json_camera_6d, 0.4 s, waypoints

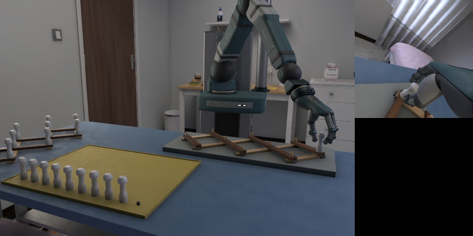R 442 63 931, 6 100 8, 36 5 -93, 34, tips 15 22 124, 24 71 125, 7 71 125. Base. Camera 1127, -1 -98 -22
{"arm": {"position": [0.442, 0.063, 0.931], "rotation": [0.933, -0.081, 0.351, 0.356, 0.053, -0.933], "gripper": 0.034, "thumb": [0.015, 0.022, 0.124], "index": [0.024, 0.071, 0.125], "middle": [0.007, 0.071, 0.125]}, "base": [0.000, 0.000, 0.000]}

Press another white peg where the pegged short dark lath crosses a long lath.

{"arm": {"position": [0.422, 0.027, 0.884], "rotation": [0.949, -0.071, 0.306, 0.309, 0.032, -0.951], "gripper": 0.033, "thumb": [0.016, 0.022, 0.124], "index": [0.024, 0.072, 0.125], "middle": [0.007, 0.072, 0.125]}, "base": [0.000, 0.000, 0.000]}
